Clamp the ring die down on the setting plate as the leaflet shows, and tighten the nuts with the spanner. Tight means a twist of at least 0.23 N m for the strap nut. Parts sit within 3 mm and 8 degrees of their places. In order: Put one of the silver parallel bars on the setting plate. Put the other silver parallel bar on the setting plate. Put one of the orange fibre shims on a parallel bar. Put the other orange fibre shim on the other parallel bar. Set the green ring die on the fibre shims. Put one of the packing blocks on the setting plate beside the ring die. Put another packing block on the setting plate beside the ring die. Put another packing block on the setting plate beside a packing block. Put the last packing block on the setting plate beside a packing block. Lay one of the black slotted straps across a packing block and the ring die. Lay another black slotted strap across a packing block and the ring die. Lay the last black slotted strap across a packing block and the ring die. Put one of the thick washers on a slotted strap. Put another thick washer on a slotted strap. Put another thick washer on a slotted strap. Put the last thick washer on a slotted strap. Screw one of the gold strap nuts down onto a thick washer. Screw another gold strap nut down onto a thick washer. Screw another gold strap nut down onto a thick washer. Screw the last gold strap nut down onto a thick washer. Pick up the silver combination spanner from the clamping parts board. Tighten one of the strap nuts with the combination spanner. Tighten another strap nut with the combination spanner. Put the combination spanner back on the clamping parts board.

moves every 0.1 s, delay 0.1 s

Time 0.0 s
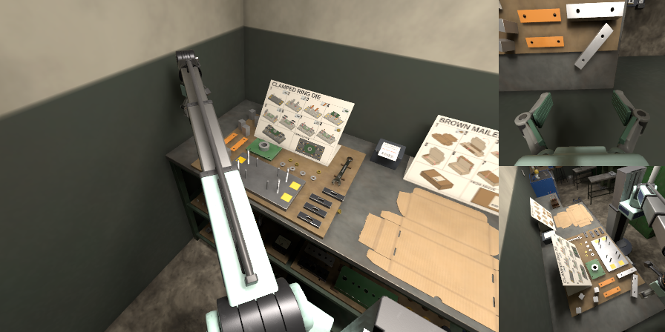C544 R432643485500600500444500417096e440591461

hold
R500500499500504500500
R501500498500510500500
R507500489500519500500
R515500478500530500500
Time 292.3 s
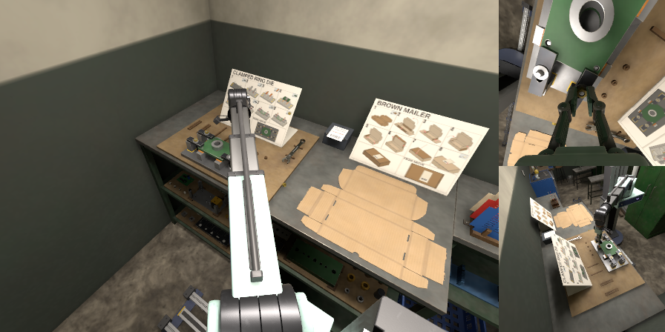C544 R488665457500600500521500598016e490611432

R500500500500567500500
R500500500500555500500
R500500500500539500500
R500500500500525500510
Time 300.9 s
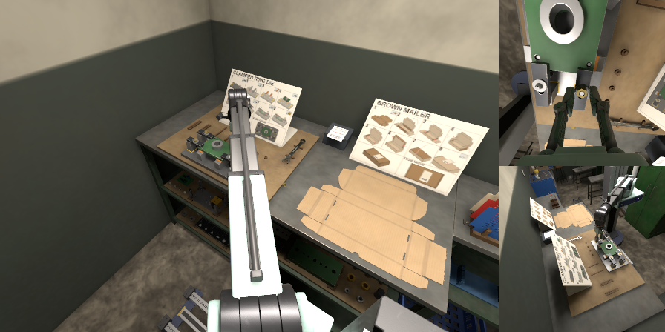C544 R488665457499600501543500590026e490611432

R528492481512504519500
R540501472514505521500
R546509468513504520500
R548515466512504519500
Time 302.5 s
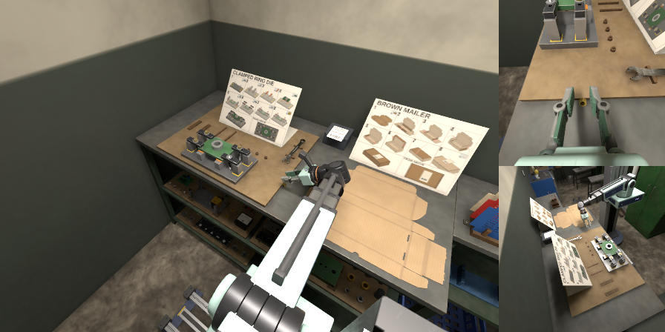C544 R540681420433557548558500581026e564643373

hold
hold
hold
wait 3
R501508500501499499500
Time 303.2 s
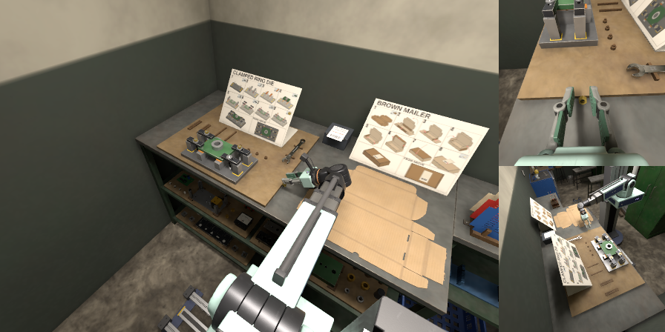C544 R540682420432555548558501581026e565646372

R501515500501498499500
R501523500501498499500
R500525500
R500522500
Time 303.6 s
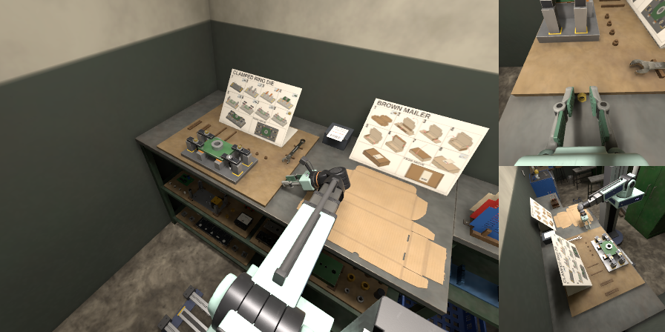C544 R540687420432555548557499582026e565649372

R500517500
R500510500
hold
hold
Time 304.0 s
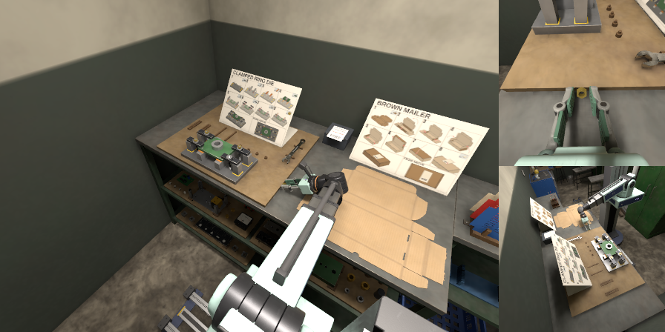C544 R540692420431555547557499582026e566655373

R500501500500499500482
hold
hold
R500501500500500499500
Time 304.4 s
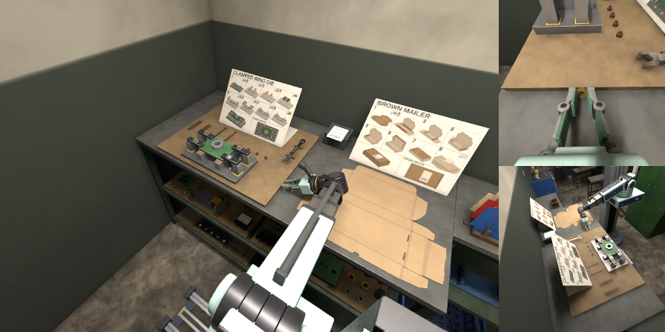C544 R540693420431555547556499583016e566655373

hold
hold
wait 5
R500491501
R500482501501499499500
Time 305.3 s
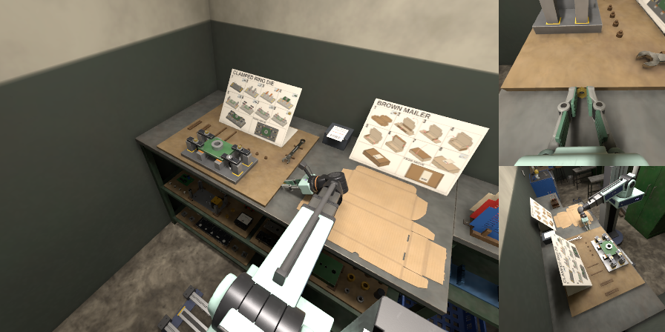C544 R540692420431555547556499583016e566655373

R499476500507493493500
R498478500514486485500
R496483501520480479500
R493487503522476476500
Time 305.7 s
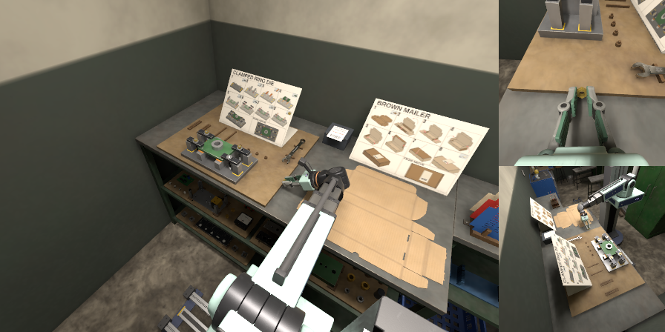C544 R540686420432557546550490586016e565648373

R490489503523474475500
R487489504523472474500
R484488505523471475500
R481487507522471475500
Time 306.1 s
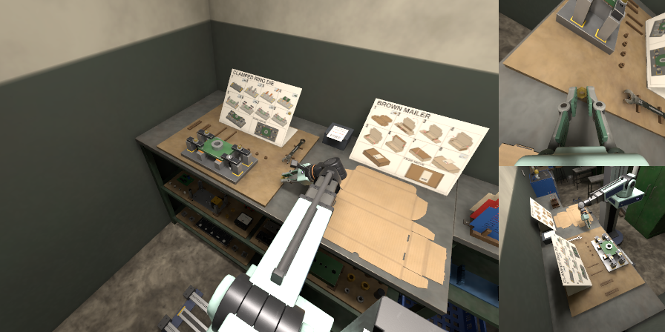C544 R537682421437565543516457589016e560642375

R477487508521470476500
R474487509521469476500
R472487510520468477500
R472488510519468477500
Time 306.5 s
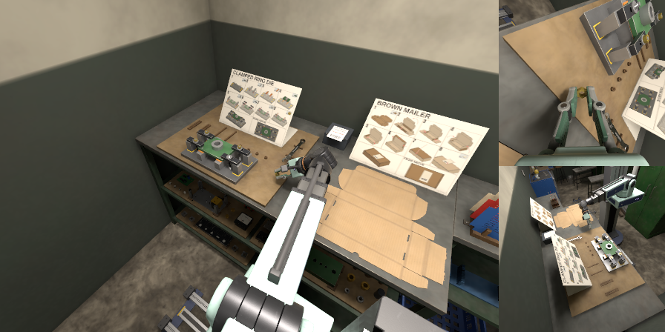C544 R530678423443572539472438574016e552635379

R473489509519467477500
R475490508518466478500
R477490507517465479500
R478491507516465479500
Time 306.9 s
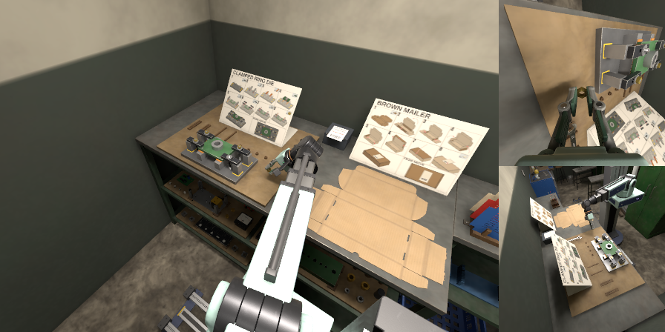C544 R521674427449579535433439541016e541628383

R478491508516464480500
R478491508515464480500
R478491508515463481500
R478491507514463481500
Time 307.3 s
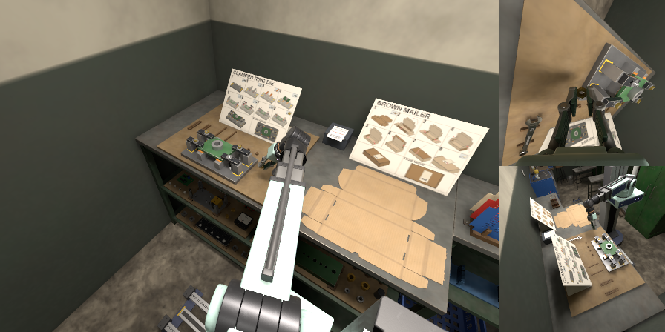C544 R514671429456585530411454498016e532623388

R478491507513462481500
R478491507512461482500
R478491507511461482500
R478491507510460483500
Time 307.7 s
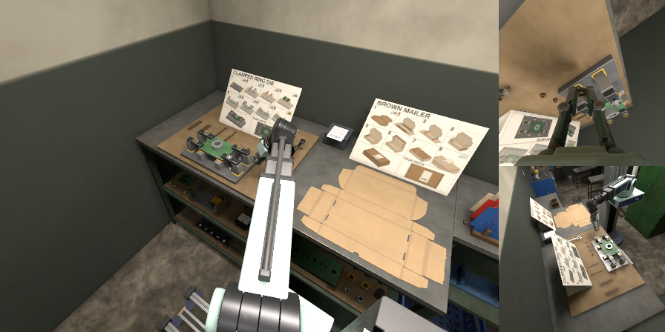C544 R506668432463589525414478454016e523618393

R478491508509460484500
R478491508509460484500
R476490508508459485500
R474490508507459485500
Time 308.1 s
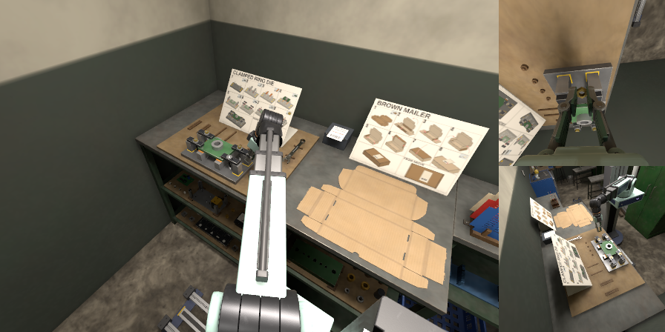C544 R499665434471593520442499418016e513614398

R472489509506458486500
R472489510505458487500
R473490509504458487500
R475493509503458488500
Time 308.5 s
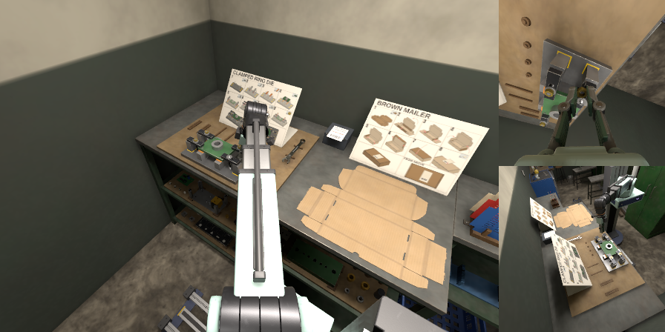C544 R490661437478597515487512402016e502609404

R477495508503457488500
R480496507502457489500
R483498505501457490500
R486500504500457490500
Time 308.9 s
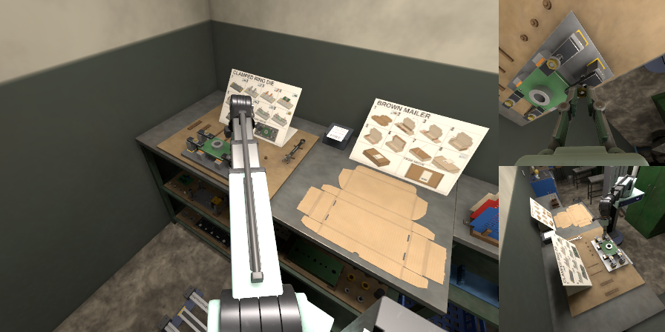C544 R482659440487599509537513408016e492607410

R489502504499457491500
R492504503498458491500
R495505502497462493500
R497506501497467494500
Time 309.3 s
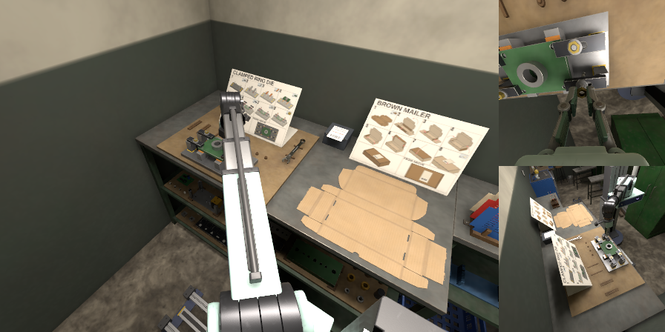C544 R478660441494600504578507437016e484606415

R498508500498477496500
R499509500499487498500
R500507500500494499500
hold
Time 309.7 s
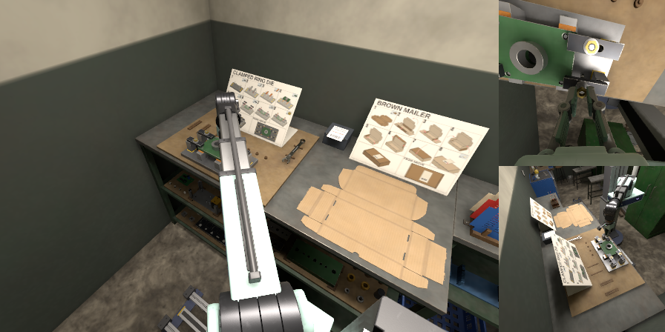C544 R477662442500600500593500463016e481608417

hold
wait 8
R500500499
R499501498
R499502498
